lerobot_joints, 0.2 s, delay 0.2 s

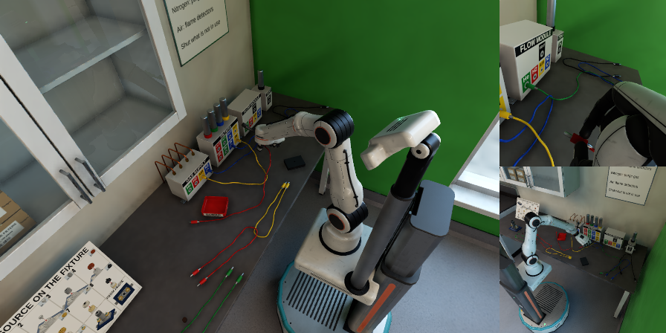R joints 20 14 117 -71 41 117, 591 -296 956, 34 -2 -94, -8 -100 0, 0, tips 25 51 155, 26 79 156, 9 64 88, -15 62 79, -32 59 72. Torso joints 508. Base. Camera -6 683 2049, 39 -55 -73, -85 -51 -7
{"j1.pos": 19.8, "j2.pos": 13.8, "j3.pos": 116.9, "j4.pos": -70.6, "j5.pos": 41.4, "j6.pos": 117.0, "grip.pos": 0, "thumb_x.pos": 25.5, "thumb_y.pos": 51.5, "thumb_z.pos": 154.7, "index_x.pos": 26.1, "index_y.pos": 79.3, "index_z.pos": 156.4, "middle_x.pos": 9.4, "middle_y.pos": 63.9, "middle_z.pos": 88.4, "ring_x.pos": -14.9, "ring_y.pos": 61.6, "ring_z.pos": 78.9, "little_x.pos": -31.9, "little_y.pos": 59.5, "little_z.pos": 71.6, "t1.pos": 507.6, "forward.pos": 0.0, "left.pos": 0.0, "turn_left.pos": 0.0}

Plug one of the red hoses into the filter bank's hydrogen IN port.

{"j1.pos": 15.3, "j2.pos": 17.3, "j3.pos": 116.7, "j4.pos": -74.3, "j5.pos": 40.2, "j6.pos": 122.0, "grip.pos": 0, "thumb_x.pos": 31.0, "thumb_y.pos": 82.9, "thumb_z.pos": 134.2, "index_x.pos": 32.4, "index_y.pos": 51.8, "index_z.pos": 137.3, "middle_x.pos": 9.4, "middle_y.pos": 63.9, "middle_z.pos": 88.5, "ring_x.pos": -15.2, "ring_y.pos": 61.9, "ring_z.pos": 78.6, "little_x.pos": -31.6, "little_y.pos": 60.2, "little_z.pos": 71.0, "t1.pos": 507.7, "forward.pos": 0.0, "left.pos": 0.0, "turn_left.pos": 0.0}
